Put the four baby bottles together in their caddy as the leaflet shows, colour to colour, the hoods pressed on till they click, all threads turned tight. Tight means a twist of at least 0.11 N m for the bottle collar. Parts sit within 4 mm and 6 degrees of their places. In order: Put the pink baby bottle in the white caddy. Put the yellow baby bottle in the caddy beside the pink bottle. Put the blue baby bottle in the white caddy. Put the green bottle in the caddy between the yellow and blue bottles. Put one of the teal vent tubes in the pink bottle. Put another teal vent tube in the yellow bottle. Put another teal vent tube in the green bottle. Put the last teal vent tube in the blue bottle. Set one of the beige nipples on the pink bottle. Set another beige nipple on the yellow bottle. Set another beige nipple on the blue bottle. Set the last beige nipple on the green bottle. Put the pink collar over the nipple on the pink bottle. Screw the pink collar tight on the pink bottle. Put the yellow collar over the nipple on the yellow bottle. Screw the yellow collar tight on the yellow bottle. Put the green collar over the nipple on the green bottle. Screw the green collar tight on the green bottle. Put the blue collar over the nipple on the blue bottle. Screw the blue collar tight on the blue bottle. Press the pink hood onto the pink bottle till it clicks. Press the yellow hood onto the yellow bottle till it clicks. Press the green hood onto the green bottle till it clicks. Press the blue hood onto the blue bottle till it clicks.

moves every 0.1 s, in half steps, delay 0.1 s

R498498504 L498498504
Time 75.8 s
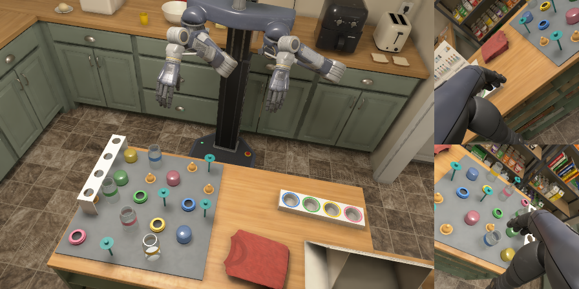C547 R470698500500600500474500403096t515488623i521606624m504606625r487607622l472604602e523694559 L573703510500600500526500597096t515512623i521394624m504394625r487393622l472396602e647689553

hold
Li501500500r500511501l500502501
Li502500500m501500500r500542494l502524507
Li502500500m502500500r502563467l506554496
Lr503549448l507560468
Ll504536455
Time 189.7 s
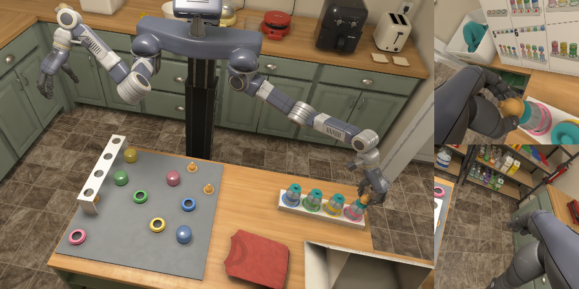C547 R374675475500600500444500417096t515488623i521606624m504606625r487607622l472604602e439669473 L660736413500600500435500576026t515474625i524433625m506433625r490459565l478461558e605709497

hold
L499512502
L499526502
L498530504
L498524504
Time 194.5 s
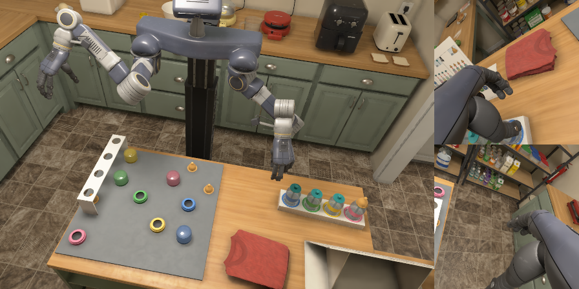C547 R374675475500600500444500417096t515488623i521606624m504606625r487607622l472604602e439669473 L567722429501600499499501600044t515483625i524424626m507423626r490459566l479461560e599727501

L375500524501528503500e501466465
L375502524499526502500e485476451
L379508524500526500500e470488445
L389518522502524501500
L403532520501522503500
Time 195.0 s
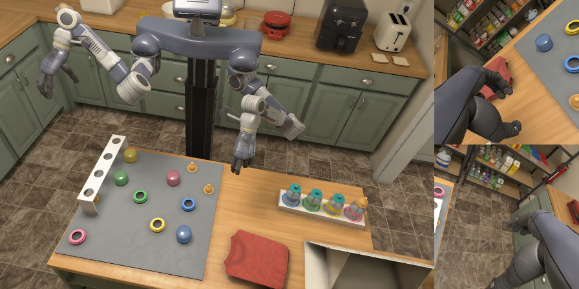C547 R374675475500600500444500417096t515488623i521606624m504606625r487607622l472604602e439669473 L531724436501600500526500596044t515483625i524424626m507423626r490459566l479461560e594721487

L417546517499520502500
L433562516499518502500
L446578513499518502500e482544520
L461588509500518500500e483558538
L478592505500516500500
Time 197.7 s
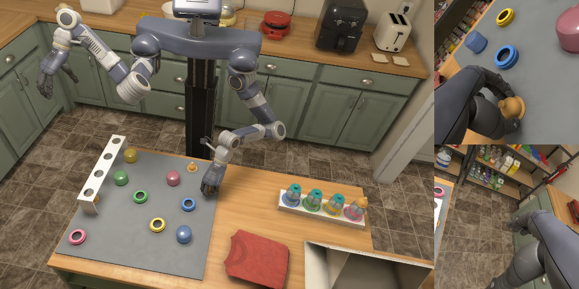C547 R374675475500600500444500417096t515488623i521606624m504606625r487607622l472604602e439669473 L512770439500600500549500587031t515477625i524431626m506430626r490459566l479461560e584746507

Lt501491498i499505499m500504498r500500497l500500497
Lt501490498i499506499m500506498
Lt501490498i499506499m500507498r500500497l501500497
L499496502i499506499r500500497
L501476503t500490498i500506499r500500497l501499498
L504452502500498500500t500491498m500505499r500500497l500500498
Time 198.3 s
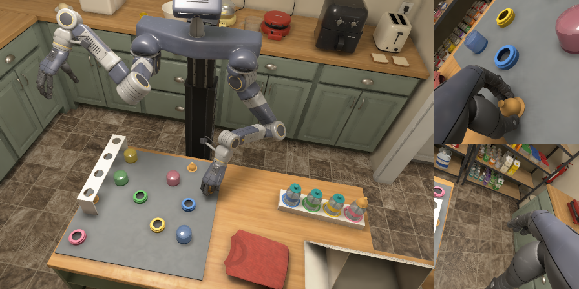C547 R374675475500600500444500417096t515488623i521606624m504606625r487607622l472604602e439669473 L512770439500600500549500587024t515473624i523435625m506433625r490459562l479461556e584746507

L511428501500496500500t500493498i500504499m500504499r500500497l500500498
L521410498500496500500t500496499m500502500l500500498
L536410494500494500500t500498500i499502500m500501500r499499499l500499499e524454458
L552418493500494500500t500499500l500499500e529454474
L570430490500494500500i500501500m499500500r500499502l500499502e534462498
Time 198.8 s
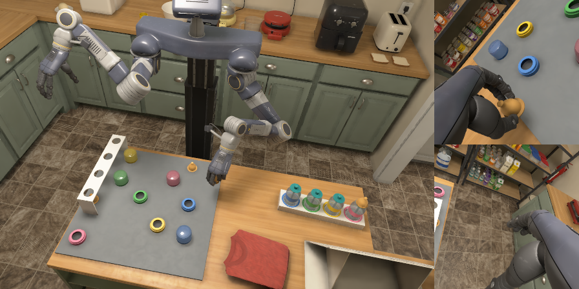C547 R374675475500600500444500417096t515488623i521606624m504606625r487607622l472604602e439669473 L518749438500600499545500589022t515472624i524435626m506435625r490459558l479460553e587738497

L587444487500494500500t501499500r500500503l500500502e535470516
L602460483500492500500m500499500l500501503e535480534
L614474482500490500500t500499500r500501502e533488544
L621484480500490500500t500499500r500500502l501500502e527492547
L625490480500490500500r500500502e522492543
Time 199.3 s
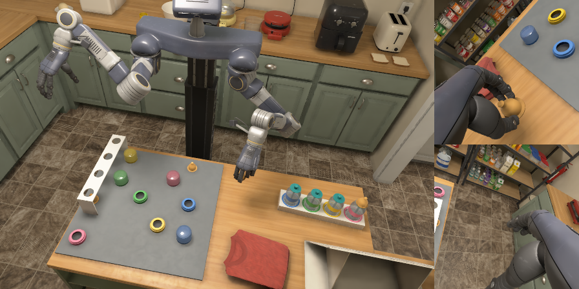C547 R374675475500600500444500417096t515488623i521606624m504606625r487607622l472604602e439669473 L545737434500600499539501592025t515474625i524435626m506434625r490459562l478461556e597731504

L625492480501490498500i500501499e521490536
L624494479501490498500l500500501e519486526
L624492479500492500500r500500501e517482521
L623492481500490500500e516478514
L623492481499490497500e516476507
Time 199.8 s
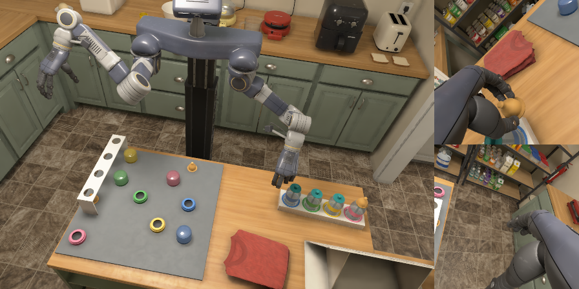C547 R374675475500600500444500417096t515488623i521606624m504606625r487607622l472604602e439669473 L580735428499600500530500595026t515475625i524434625m506434625r490459564l479460558e603728513

L623492481499490497500e516472499
L624490479500490500500e518464490
L622490479500492500500l500501501
L624492479499492497500
L618496481499492497500
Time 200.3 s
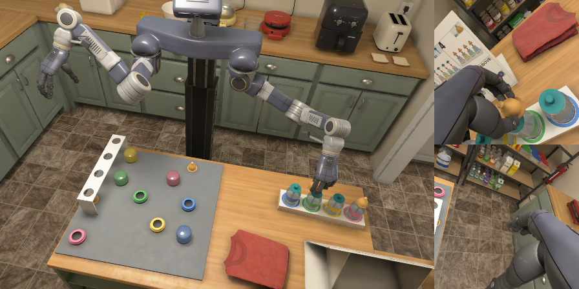C547 R374675475500600500444500417096t515488623i521606624m504606625r487607622l472604602e439669473 L615733421499600500522500598026t515475625i524434625m506434625r490459564l478461558e607719512

L604500484498492499500
L587502487498494499500
L556510493e504470477
L526516496499498497500
L507510499
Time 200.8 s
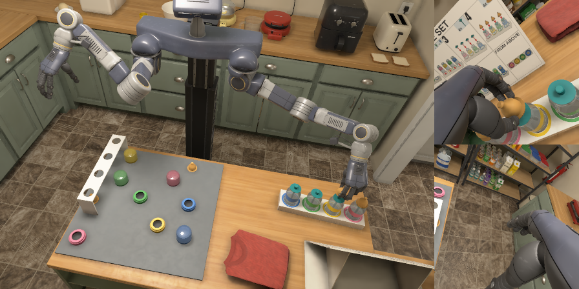C547 R374675475500600500444500417096t515488623i521606624m504606625r487607622l472604602e439669473 L639735418499600500517500599026t515475625i524434625m506434625r490459564l478461559e609709505

hold
hold
L498498504
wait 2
L497498503
hold
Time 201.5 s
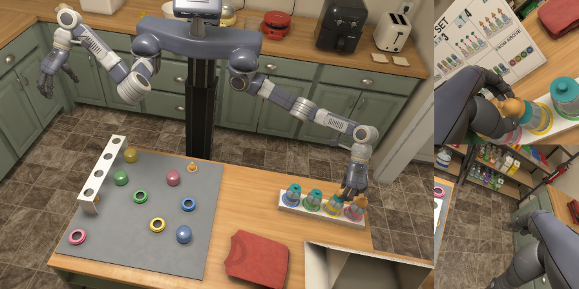C547 R374675475500600500444500417096t515488623i521606624m504606625r487607622l472604602e439669473 L639736417500600500517500599026t515475625i524434625m506434625r490459564l478461559e609709505

L497496503
hold
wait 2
L499514502
L501528503
L501530503
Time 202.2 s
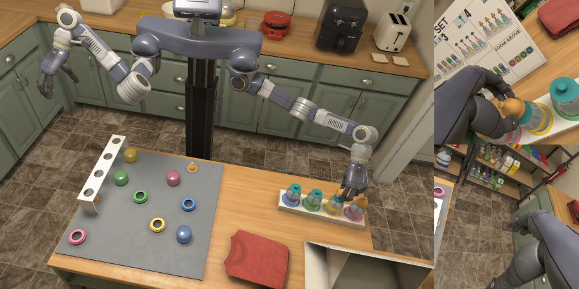C547 R374675475500600500444500417096t515488623i521606624m504606625r487607622l472604602e439669473 L639737417500600500517500599026t515475625i524434625m506434625r490459564l478461559e609710505

L499524502
L497512503
hold
L498500504
hold
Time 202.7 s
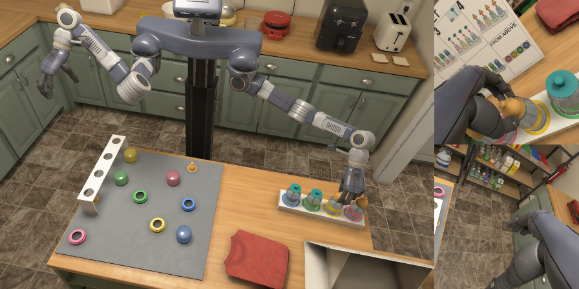C547 R374675475500600500444500417096t515488623i521606624m504606625r487607622l472604602e439669473 L639742417500600499517501599028t514476625i524433625m506434625r490459564l478461559e608713505

Lt501498499
Lt500499500i500501500
L498498504502502501500t500501500i500499500m500499500
Lt500501500i500498500m500497500
L499498502500502500500t500503500i500497500m500496500
Lt500504500i500496500m500495501
Lt500504500i500494500m500492501r500500501
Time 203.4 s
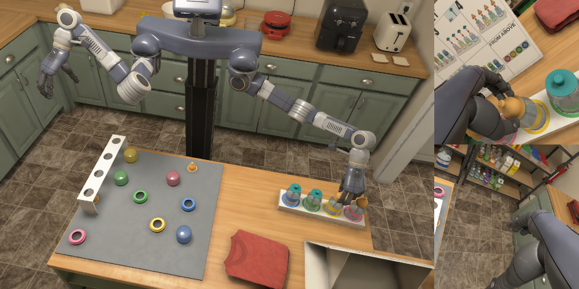C547 R374675475500600500444500417096t515488623i521606624m504606625r487607622l472604602e439669473 L640742418500600500518500598033t514479625i525431626m506431624r490459564l478461559e608712505

Li499495500m500492501
Lt501501500i499498500m500493501
Lt501500500l501500501
hold
Lm500499500r500501501
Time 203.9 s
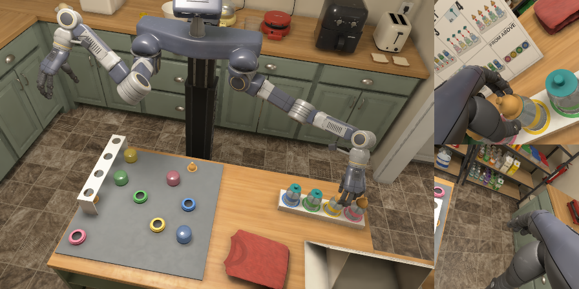C547 R374675475500600500444500417096t515488623i521606624m504606625r487607622l472604602e439669473 L640742417500600500518500598043t515481625i524425626m506423626r490459565l479461559e608712505

Lm500503500
hold
L497482503
L497462503
L495450502
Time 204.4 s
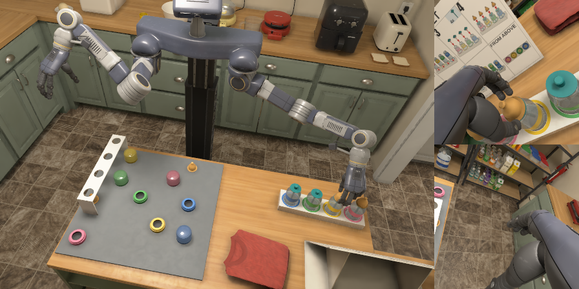C547 R374675475500600500444500417096t515488623i521606624m504606625r487607622l472604602e439669473 L639740417500600500518500598041t515481625i524426626m506425626r490460566l479461560e608712505

L486452502t500499500m500501500
L459466503501500503500
L425484505501500507500e500520520
L396496506502498510500
L379504504502496510500
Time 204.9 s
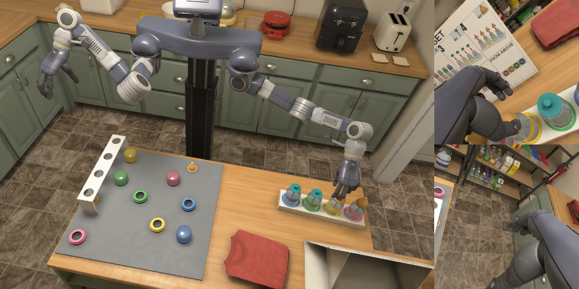C547 R374675475500600500444500417096t515488623i521606624m504606625r487607622l472604602e439669473 L627732418497600501518500598040t515481625i524426626m506426626r490460566l479461560e609711506

L370508505501498512500
L370508505502498514500e483540503
L372508506502496514500e483534499
L372510506502496514500e478534495
L370510505502498514500e477532487
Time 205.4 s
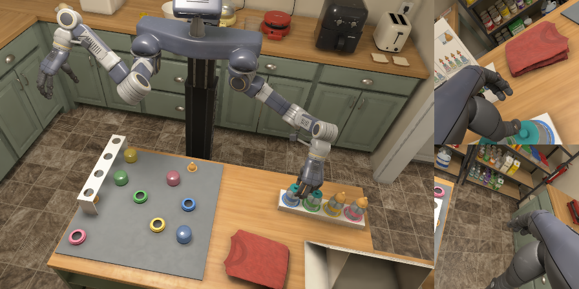C547 R374675475500600500444500417096t515488623i521606624m504606625r487607622l472604602e439669473 L592734418485599502514500599040t515481625i524426626m506426626r490460566l479461560e605723509

L370510505501498516500e475530482
L372510506501496516500e472530480
L372510506501498516500e470526475
L372510506501498516500e469524473
L372510506502496514500e466524469
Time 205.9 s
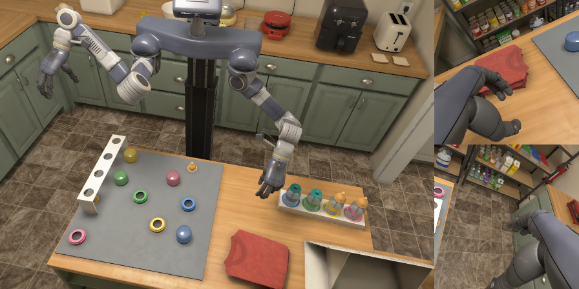C547 R374675475500600500444500417096t515488623i521606624m504606625r487607622l472604602e439669473 L556737419471596503512500599040t515481625i524426626m506426626r490460566l479461560e597731505

L372510506501496516500e463522466
L373512504501496516500e460520467
L373512504501496516500e457518465
L372510506500498515500e453518463
L372510506500498515500e449516462
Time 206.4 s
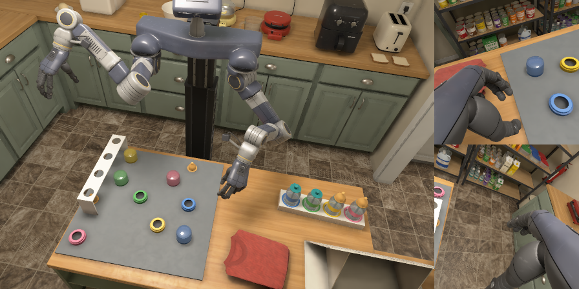C547 R374675475500600500444500417096t515488623i521606624m504606625r487607622l472604602e439669473 L520740419458590504508500600040t515481625i524426626m506426626r490460566l479461560e587737496

L372510506501496516500e446514460
L372512506501496516500e443512461
L372512506500496515500e440510464
L374510506500496515500e435506464
L374510506500496515500e432504465
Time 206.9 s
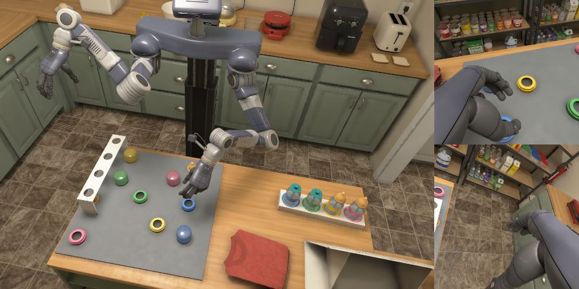C547 R374675475500600500444500417096t515488623i521606624m504606625r487607622l472604602e439669473 L480744420444583503505500600040t515481625i524426626m506426626r490460566l479461560e568741483

L375512505500496515500e427500467
L373512504500496515500e424498470
L373510504498496514500e420494472
L375510505498496514500e417490475
L376510503499496513500e413486478
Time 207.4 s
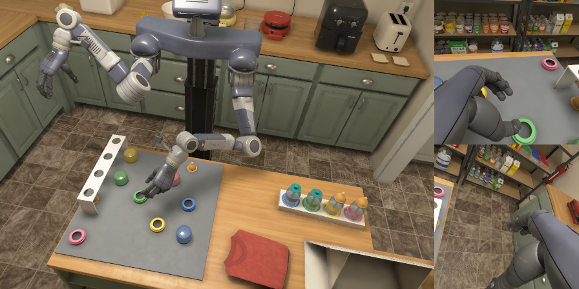C547 R374675475500600500444500417096t515488623i521606624m504606625r487607622l472604602e439669473 L448747421434575502503500600040t515481625i524426626m506426626r490460566l479461560e552740476

L376514503500496513500e409482483
L385514502499496513500e414480492
L398516502498496510500e420480497
L428518500499496508500
L462522500
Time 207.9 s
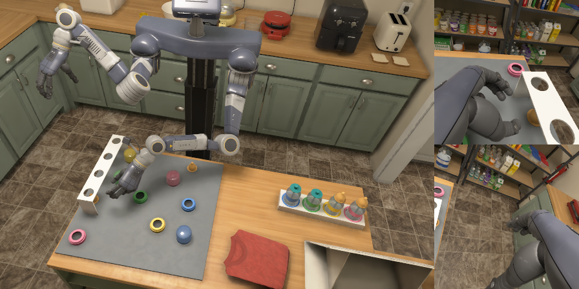C547 R374675475500600500444500417096t515488623i521606624m504606625r487607622l472604602e439669473 L415751422427568500500500600040t515481625i524426626m506426626r490460566l479461560e528735472

L489516499
L501506498499500502500
hold
hold
hold
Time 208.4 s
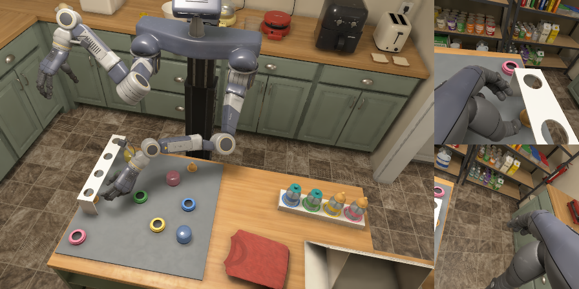C547 R374675475500600500444500417096t515488623i521606624m504606625r487607622l472604602e439669473 L412754422426567500500500600040t515481625i524426626m506426626r490460566l479461560e524735473

hold
hold
L506498501
hold
L504498500
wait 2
L488508501
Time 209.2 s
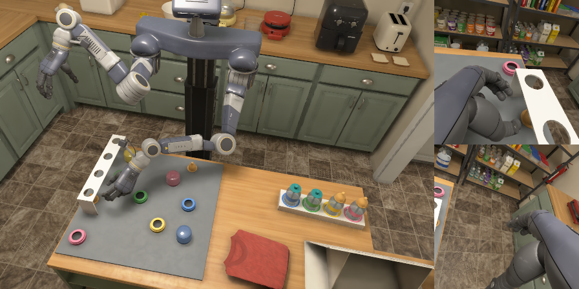C547 R374675475500600500444500417096t515488623i521606624m504606625r487607622l472604602e439669473 L412754421426567500500500600040t515481625i524426626m506426626r490460566l479461560e524735473

L473522501
L457538502
L445548501
L444548503
L453542503t500495500i500505500m500505500
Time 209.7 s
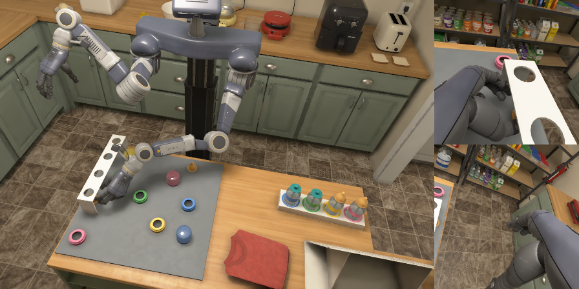C547 R374675475500600500444500417096t515488623i521606624m504606625r487607622l472604602e439669473 L403762421426567500500500600040t515481625i524426626m506426626r490460566l479461560e515733475

L468532503t500494500i500506500
L479518502t500494500i500506500m500506500
L493508501t500496499i500502499m500502499
Lt500492498i500503499m500503499r500499498l500499498
Lt501488497i499504499m500505498r500500497l500500497
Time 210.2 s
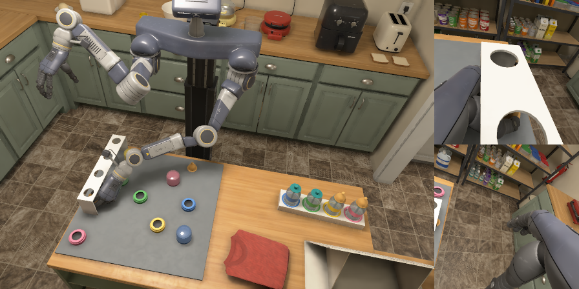C547 R374675475500600500444500417096t515488623i521606624m504606625r487607622l472604602e439669473 L394769421426567500500501600029t515476625i524432625m506431625r490460566l479461560e505730478

L502504501r500500497l501500497
Lm500507499r500500497l501500497
Lt500491498i500503500r500500497
L505500502i500504499m499506499r500500497l500500498
L519488502t499490498m499506498r500500497l500500498
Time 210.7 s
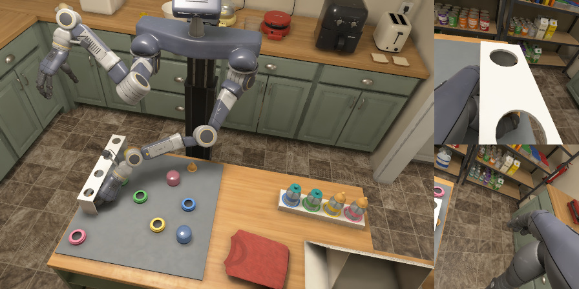C547 R374675475500600500444500417096t515488623i521606624m504606625r487607622l472604602e439669473 L394769421426567499500501600025t516473624i523434625m507432625r490460562l479461555e505730478

L539470502e544510480
L565444503t500497499i500501500m500503499r500499498l500499498
L584428503t500499500i500500501m500502500l500499499
L591424502r499498500l500499500
L582428502i500501500e568508485
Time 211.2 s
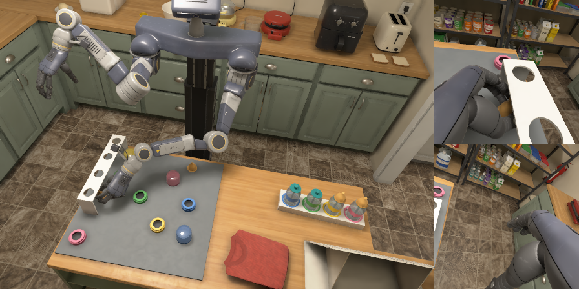C547 R374675475501600500444500417096t515488623i521606624m504606625r487607622l472604602e439669473 L407759421426567499499500600022t515471624i523435625m506434625r491459558l479460553e519734474

L557438504r500500502l500500502e547496484
L540450503t500498500i500500499r500500502
L552466502t500499500i500499500r500501503l501501502
L578476503500504500500l501501502
L606484504502506501500m500502500r500501502l500501502e583524516
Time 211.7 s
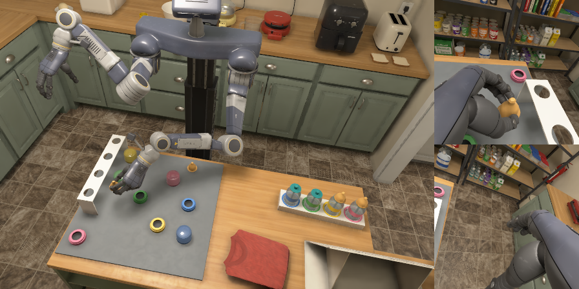C547 R373675475501600500444500417096t515488623i521606624m504606625r487607622l472604602e439669473 L424744421426567499499501600024t515473624i523435625m506433625r490459561l479460555e533736472

L624486504500508500500r500500502l500500502e596526526
L629490506500508500500e594526539
L629490506500508500500t500499500m500502499e589522545
L629490506501508498500r500500501e583518549
L629492506501508498500l500500501e577514553
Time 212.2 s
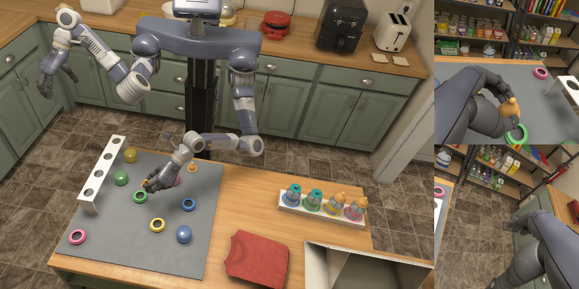C547 R374675475500600500444500417096t515488623i521606624m504606625r487607622l472604602e439669473 L460740422426567504506501600025t515474625i523434625m506433626r490459564l479461557e562745484

L629492506502510501500e569510556
L630490504502510501500e561506554
L630490504500510500500e554502551
L628492503501510498500e549498547
L628490503501508498500e543494541
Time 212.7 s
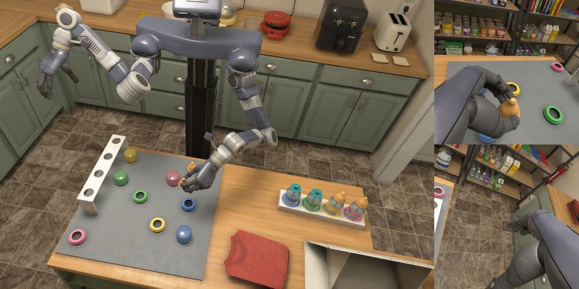C547 R374675475500600500444500417096t515488623i521606624m504606625r487607622l472604602e439669473 L491738424426567509513500599025t515474625i523434625m506433626r490459564l478461558e575747497

L630490504500508500500e541490536
L630490504500510500500r500500501e538486528
L628490503500510500500e535480520
L628490503500508500500e535476514
L630490504503508499500e536472508
